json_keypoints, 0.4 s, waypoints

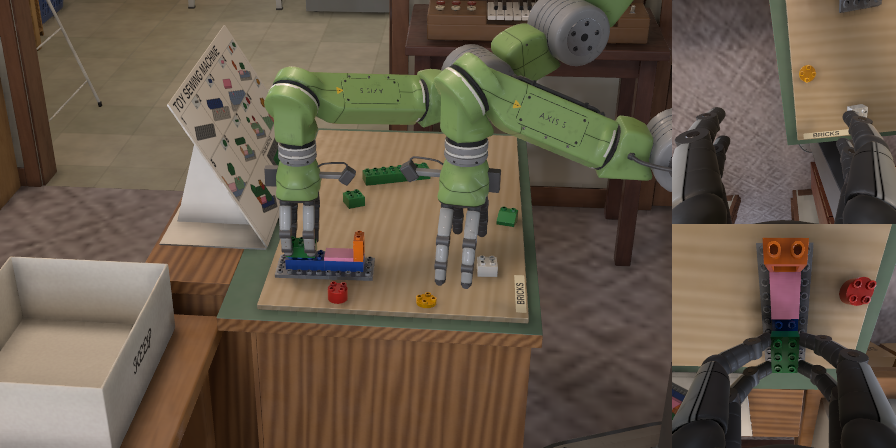R 656 -156 60, 0 0 -100, 33 94 0, 25, tips 19 -19 146, 18 22 146, -18 21 146, -18 -20 146. L 467 72 135, 0 0 -100, -51 -86 0, 126, tips 18 74 147, 18 -74 147, -18 -74 147, -18 74 147. Base. Camera 968 1285 891, -22 -85 -48, -97 26 -2
{"right": {"points": [655.7, -155.7, 179.9, 648.3, -176.9, 59.8, 663.4, -134.1, 59.9], "thumb": [19.3, -19.1, 146.3], "index": [18.4, 22.3, 146.1], "middle": [-18.4, 21.2, 146.3], "ring": [-18.4, -20.3, 146.0]}, "left": {"points": [467.5, 72.3, 255.3, 430.4, 9.2, 135.4, 504.4, 135.2, 135.3], "thumb": [18.4, 74.0, 146.6], "index": [18.4, -74.1, 146.5], "middle": [-18.4, -74.1, 146.5], "ring": [-18.4, 74.1, 146.5]}, "base": [0.0, 0.0, 0.000]}

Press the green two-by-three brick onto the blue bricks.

{"right": {"points": [657.6, -156.2, 177.9, 652.5, -170.7, 57.9, 663.0, -141.4, 57.9], "thumb": [18.8, -0.8, 138.7], "index": [17.4, -4.9, 134.1], "middle": [-19.4, -6.7, 134.3], "ring": [-19.4, 4.8, 135.0]}, "left": {"points": [467.7, 71.6, 255.3, 430.6, 8.6, 135.3, 504.6, 134.5, 135.2]}}
